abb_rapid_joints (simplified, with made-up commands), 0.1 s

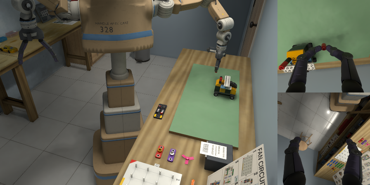R joints -38 146 45 86 -84 42 37, 402 -369 435, 0 0 -100, 0 100 0, 126, tips 0 -74 146, 0 74 147. L joints 63 110 -103 96 -50 5 40, 90 649 132, 0 1 -100, -81 59 0, 10, tips 0 14 146, 0 -13 146. Torso joints 619. Base. Camera 1369 -84 892, -81 13 -57, 16 99 0
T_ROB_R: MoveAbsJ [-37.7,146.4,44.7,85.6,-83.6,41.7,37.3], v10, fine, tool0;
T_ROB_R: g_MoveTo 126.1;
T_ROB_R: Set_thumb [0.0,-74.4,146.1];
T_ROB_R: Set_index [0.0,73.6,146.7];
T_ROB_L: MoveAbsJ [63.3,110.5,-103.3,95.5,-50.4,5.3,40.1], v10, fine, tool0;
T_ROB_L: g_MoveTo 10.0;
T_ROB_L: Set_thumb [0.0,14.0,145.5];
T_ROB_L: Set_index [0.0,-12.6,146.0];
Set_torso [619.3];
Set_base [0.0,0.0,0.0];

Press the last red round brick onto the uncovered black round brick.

T_ROB_R: MoveAbsJ [-37.9,146.6,44.7,85.4,-83.6,41.8,37.2], v10, fine, tool0;
T_ROB_L: MoveAbsJ [62.6,109.5,-88.8,96.4,-64.7,5.9,45.5], v600, fine, tool0;
T_ROB_L: g_MoveTo 0.0;
T_ROB_L: Set_thumb [0.0,2.0,140.8];
T_ROB_L: Set_index [0.0,4.7,138.3];
